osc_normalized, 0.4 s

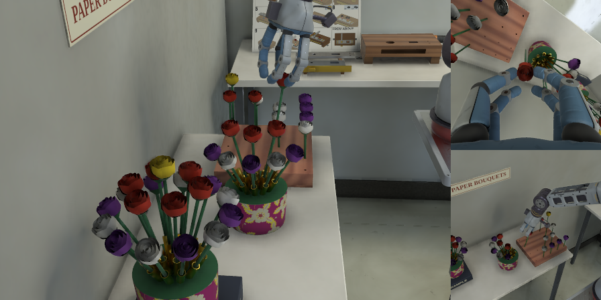R 745 227 236, 26 13 -96, -46 89 0, 23, tips 18 -20 146, 18 19 146, -18 17 146, -18 -16 146. Camera 705 1178 575, 14 -87 -47, -99 -13 -5

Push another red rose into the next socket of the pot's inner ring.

[-0.025, 0.385, -0.004, 0.056, -0.104, 0.062, 0.64, 0.006, -0.011, 0.003, 0.000, 0.010, -0.003, 0.000, 0.015, 0.004, 0.000, -0.014, 0.004]
